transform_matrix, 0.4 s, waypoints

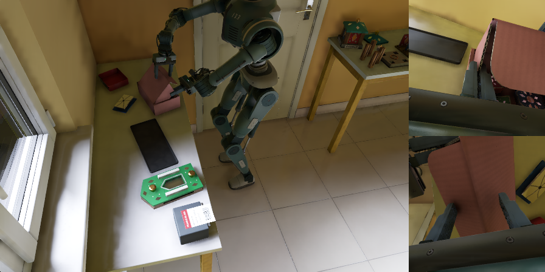R 471 -31 165, 17 5 -98, 95 27 18, 68. L 444 52 103, 94 27 -20, 27 -96 1, 2. Base. Camera 586 1310 1100, -17 -67 -73, -97 25 0
right matrix: -0.275 0.946 0.173 0.471 0.962 0.271 0.046 -0.031 -0.003 0.179 -0.984 0.165; gripper: 0.068
left matrix: 0.189 0.272 0.943 0.444 0.060 -0.962 0.265 0.052 0.980 0.007 -0.199 0.103; gripper: 0.002
base: 0.000 0.000 0.000

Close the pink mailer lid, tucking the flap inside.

right matrix: -0.272 0.946 0.177 0.463 0.962 0.268 0.048 -0.033 -0.002 0.183 -0.983 0.176
left matrix: 0.200 0.272 0.941 0.444 0.070 -0.962 0.263 0.053 0.977 0.014 -0.211 0.102; gripper: 0.000
